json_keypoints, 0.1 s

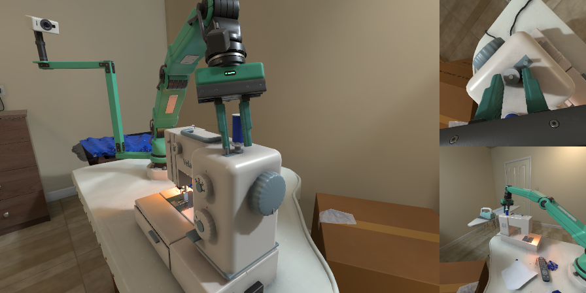R 575 328 1059, 25 14 -96, 18 -98 -10, 25. Camera 930 329 1148, -96 -8 -27, -8 100 0
{"arm": {"points": [545.3, 311.2, 1173.8, 571.3, 350.6, 1061.1, 579.6, 306.2, 1056.7]}}

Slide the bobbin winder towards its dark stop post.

{"arm": {"points": [545.1, 310.5, 1181.8, 571.6, 350.3, 1069.4, 580.1, 306.0, 1064.9]}}
